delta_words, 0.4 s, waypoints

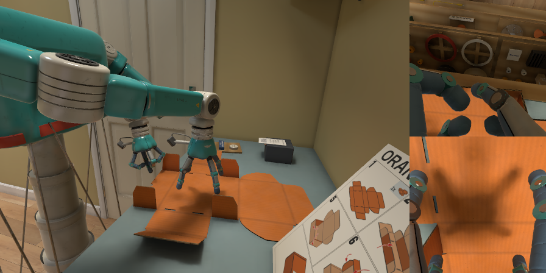R -3 300 541, 0 100 0, 82 0 58, 126, tips 0 -72 123, 72 0 123, 0 73 124, -72 0 123. L -186 345 675, 22 97 -14, -55 24 80, 5, tips 0 0 123, 19 0 91, 0 -19 91, -19 0 91. Base. Camera 373, 1 30 95, 100 -2 0

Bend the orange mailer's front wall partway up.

R down 51 away 10 close 1t500500500i500500500m500500500r500500500 L right 3 down 18 near 1 open 1i500500500m500500500r500500500 B500500500
